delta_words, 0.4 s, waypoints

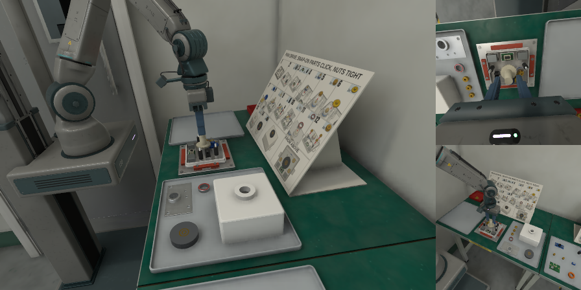R -73 274 633, 1 100 0, -12 0 99, 34. Base. Camera 376, -4 47 88, 100 9 0

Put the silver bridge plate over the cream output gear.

R left 18 up 21 near 50 tipaway 0 open 9 B500500500
